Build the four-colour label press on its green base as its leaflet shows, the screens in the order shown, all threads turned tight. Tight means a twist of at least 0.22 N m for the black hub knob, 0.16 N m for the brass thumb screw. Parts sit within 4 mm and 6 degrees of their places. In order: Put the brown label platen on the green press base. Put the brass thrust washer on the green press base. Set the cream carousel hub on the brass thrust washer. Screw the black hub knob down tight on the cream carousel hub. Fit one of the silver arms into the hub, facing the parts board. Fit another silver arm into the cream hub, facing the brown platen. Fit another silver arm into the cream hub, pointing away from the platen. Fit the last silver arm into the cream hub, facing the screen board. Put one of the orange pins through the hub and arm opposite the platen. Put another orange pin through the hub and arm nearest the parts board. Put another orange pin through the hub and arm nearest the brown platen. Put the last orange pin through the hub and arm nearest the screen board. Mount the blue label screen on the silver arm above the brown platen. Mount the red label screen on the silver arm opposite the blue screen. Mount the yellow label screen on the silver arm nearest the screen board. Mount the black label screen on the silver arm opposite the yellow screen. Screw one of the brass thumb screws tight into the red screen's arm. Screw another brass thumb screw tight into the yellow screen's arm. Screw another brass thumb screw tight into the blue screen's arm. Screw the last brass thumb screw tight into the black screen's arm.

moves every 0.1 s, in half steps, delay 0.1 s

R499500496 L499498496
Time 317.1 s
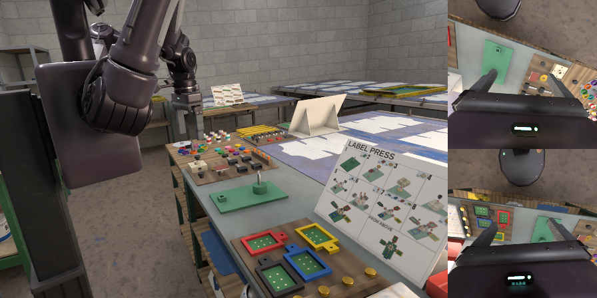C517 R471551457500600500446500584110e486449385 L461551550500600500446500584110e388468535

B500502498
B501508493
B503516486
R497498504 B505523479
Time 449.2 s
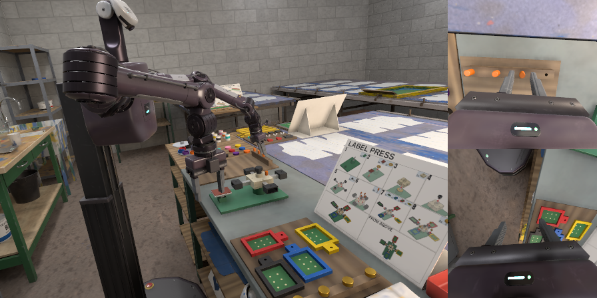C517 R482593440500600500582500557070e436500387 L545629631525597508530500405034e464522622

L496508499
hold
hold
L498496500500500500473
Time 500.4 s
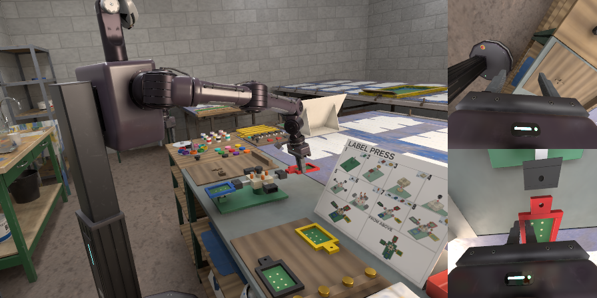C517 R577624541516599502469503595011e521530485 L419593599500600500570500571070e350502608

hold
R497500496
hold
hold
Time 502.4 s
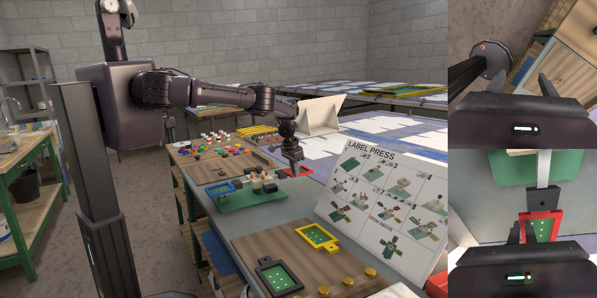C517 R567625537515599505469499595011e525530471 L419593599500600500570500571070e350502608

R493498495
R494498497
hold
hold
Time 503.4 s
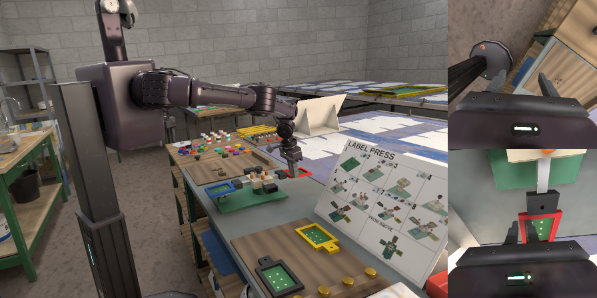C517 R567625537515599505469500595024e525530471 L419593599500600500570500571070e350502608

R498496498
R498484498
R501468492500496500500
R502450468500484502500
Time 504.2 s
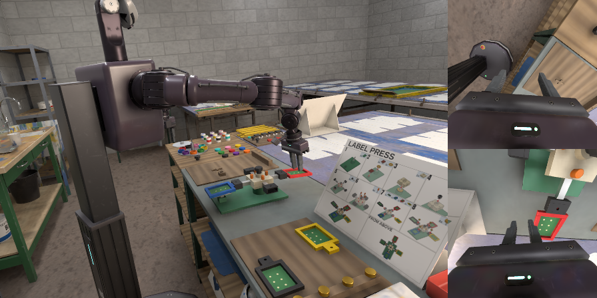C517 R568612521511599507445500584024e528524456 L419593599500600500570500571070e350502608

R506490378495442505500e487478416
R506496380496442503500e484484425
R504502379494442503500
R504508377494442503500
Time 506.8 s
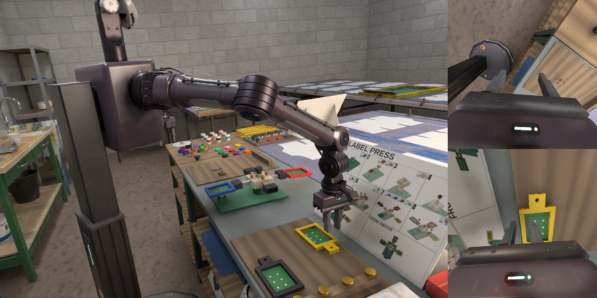C517 R573632442500600501405500467027e516521416 L419593599500600500570500571070e350502608

R498528502
R498526500
R496522499e510504517
R496514499
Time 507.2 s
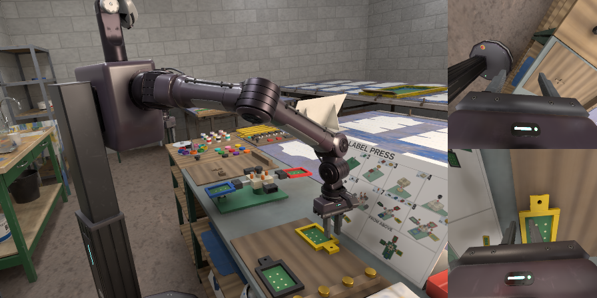C517 R573638442500600500406499467027e518524419 L419593599500600500570500571070e350502608

R498504500
hold
hold
R498498502500500500473
hold
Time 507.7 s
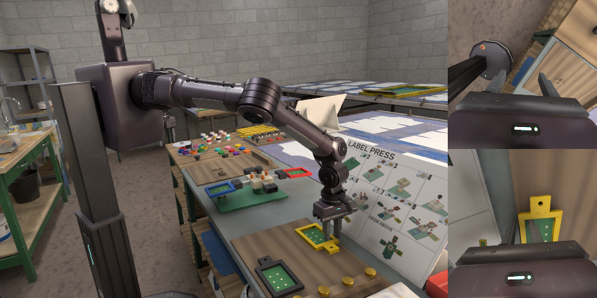C517 R573640442500600500406500467027e519524420 L419593599500600500570500571070e350502608

hold
hold
hold
hold
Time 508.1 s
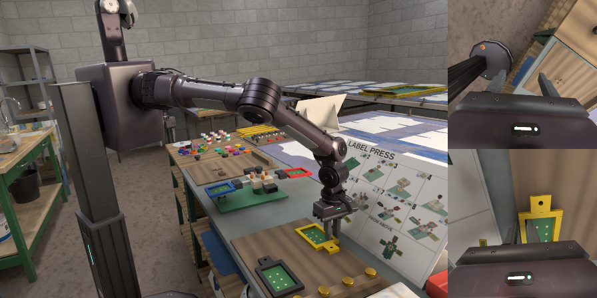C517 R573640442500600500406499467012e519524421 L419593599500600500570500571070e350502608

hold
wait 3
R498484500
R496472501500494498500
R487472510500474498500
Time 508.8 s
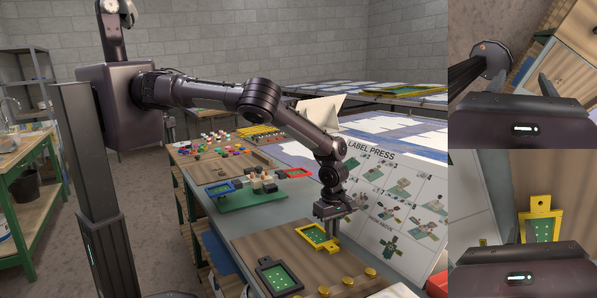C517 R573639442500600500406499467011e518523420 L419593599500600500570500571070e350502608

R475476523500452500500
R467478534500432500500
R462480541500416500500
R458482545500410500500
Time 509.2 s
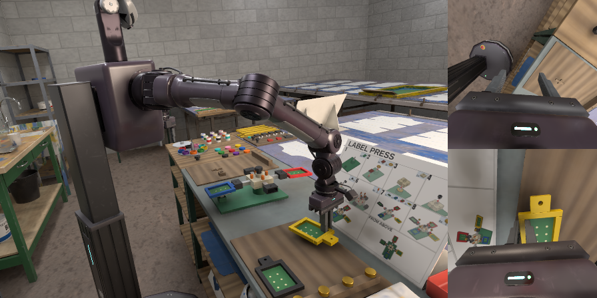C517 R568634448501600500428500430011e516520415 L419593599500600500570500571070e350502608

R458482545500408500500
R458484543500408500500
R460486545500408500500
R458488545500408500500
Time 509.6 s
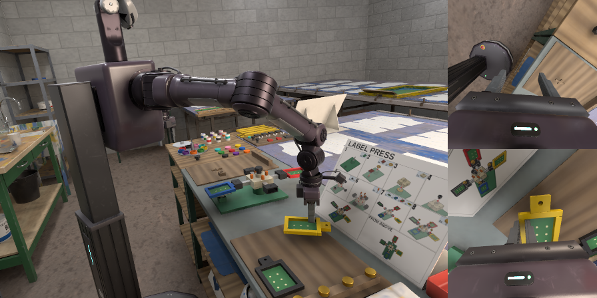C517 R560631457501600500483500402011e515519414 L419593599500600500570500571070e350502608

R458488545500408500500e509490509
R458488545500408500500
R458488545500408500500
R456490543500408500500
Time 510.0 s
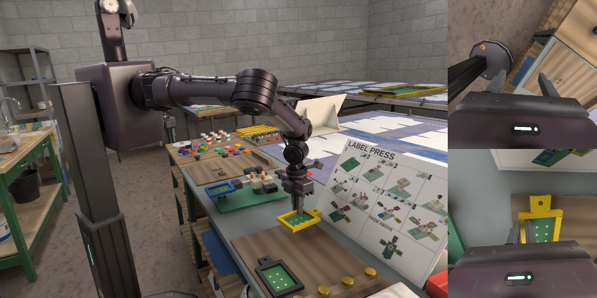C517 R551628467501600500551500414011e516518415 L419593599500600500570500571070e350502608

R458490545502406500500
R458492545502408500500
R458494543502408500500
R462494539500414500500e518490529
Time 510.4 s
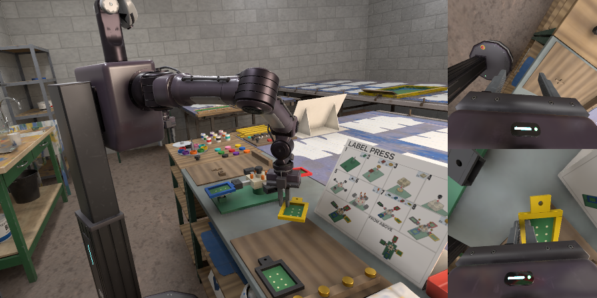C517 R542627477500600501595500469011e518518418 L419593599500600500570500571070e350502608

R465496534500426500500
R474496527502446500500
R484498516502468500500
R491498505500484498500
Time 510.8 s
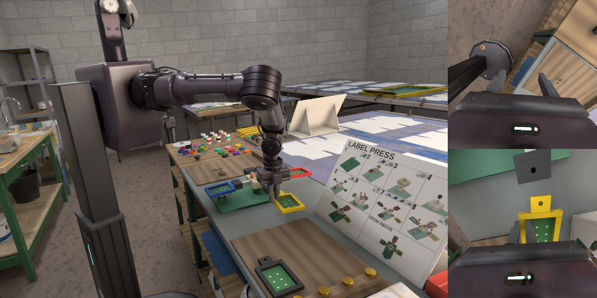C517 R535626485499600502597500525011e520516423 L419593599500600500570500571070e350502608

R496498499
R498498500500500500500
R500498500
hold
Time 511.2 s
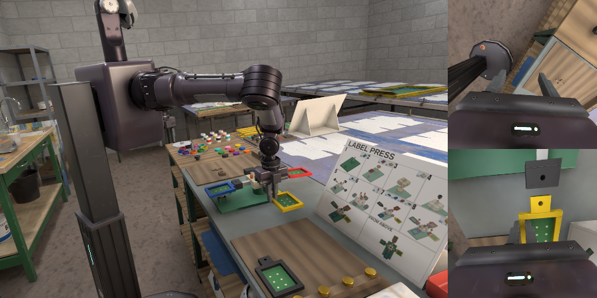C517 R534626486500600502595500532011e521516423 L419593599500600500570500571070e350502608

R498500502
R495500505500502502500
R495500509
R494500511
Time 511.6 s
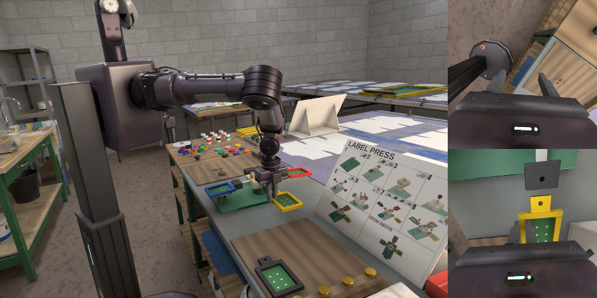C517 R534626486499600502595500531011e521516424 L419593599500600500570500571070e350502608

R492498517
R489498523
R488498527
R491498525
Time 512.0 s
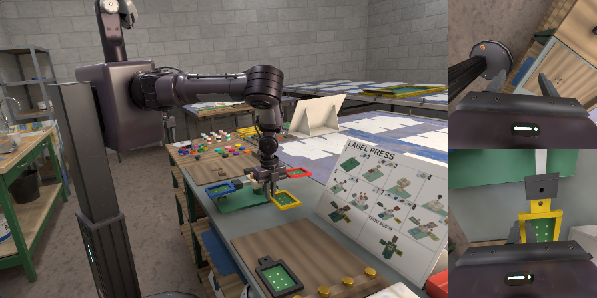C517 R532626490499600502595501531011e523517427 L419593599500600500570500571070e350502608

R491498519
R494498513
R497498506
hold
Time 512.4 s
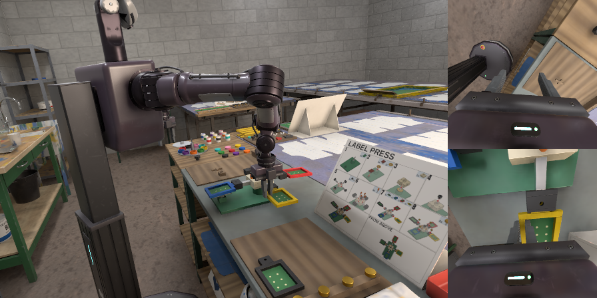C517 R531626495499600502595501531011e524517431 L419593599500600500570500571070e350502608

R498498500
hold
R498498500500500498513
hold
hold
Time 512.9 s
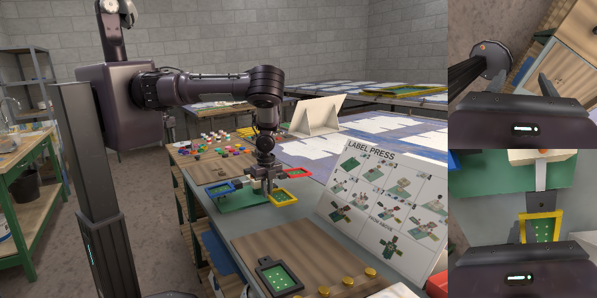C517 R531626495499600502595500531011e524517432 L419593599500600500570500571070e350502608

hold
R498496498
R498486498
R499470494
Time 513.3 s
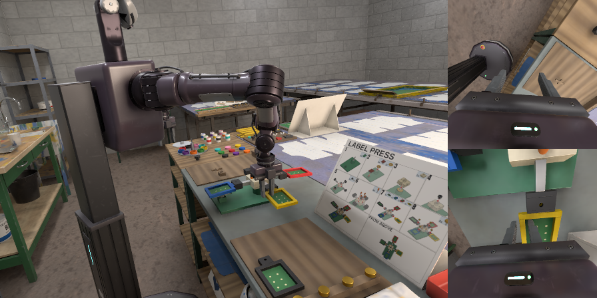C517 R531625495500600502595500531024e524516431 L419593599500600500570500571070e350502608

R499452476
R498444453498500500500
R497454421494500499500
R496474395492498499503
